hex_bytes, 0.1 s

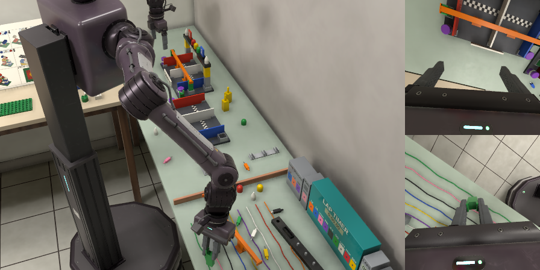R -8 1071 748, -13 97 -20, -85 0 53, 20. L -232 989 1878, 0 100 0, 51 0 -86, 110. Base. Camera 1963, -2 64 77, 100 3 0

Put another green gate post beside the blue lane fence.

77F8777218158007B5EA1800800800800800800000800800800
